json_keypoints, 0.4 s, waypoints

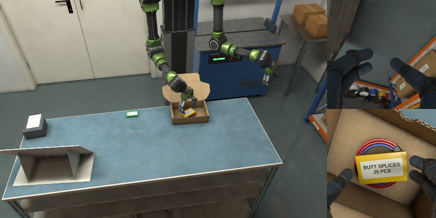R 464 -54 866, 19 8 -98, 40 -92 0, 81, tips 0 -50 145, 12 48 146, -12 48 147. L 410 537 935, 20 14 -97, -35 93 6, 25, tips 0 21 145, 12 -21 146, -12 -21 146. Base. Camera 1657 -419 2055, -71 12 -69, 19 98 -3
{"right": {"points": [441.1, -64.4, 983.4, 443.9, -7.9, 866.1, 484.7, -100.7, 866.1], "thumb": [0.0, -50.4, 145.1], "index": [11.5, 47.9, 146.5], "middle": [-11.5, 48.3, 146.6]}, "left": {"points": [386.8, 520.5, 1051.3, 402.5, 558.2, 936.3, 418.4, 516.2, 933.5], "thumb": [0.0, 21.4, 144.9], "index": [11.5, -20.6, 146.5], "middle": [-11.5, -20.7, 146.3]}, "base": [0.0, 0.0, 0.000]}

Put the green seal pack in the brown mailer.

{"right": {"points": [431.8, -105.8, 1021.9, 446.5, -55.0, 905.2, 461.2, -143.2, 903.0], "thumb": [0.0, -44.7, 145.1], "index": [11.5, 43.9, 146.5], "middle": [-11.5, 44.9, 146.5]}, "left": {"points": [386.8, 520.6, 1051.3, 402.6, 558.2, 936.2, 418.4, 516.3, 933.4], "thumb": [0.0, 21.5, 144.9], "index": [11.5, -20.1, 146.3], "middle": [-11.5, -20.4, 146.3]}, "base": [0.0, 0.1, 0.000]}
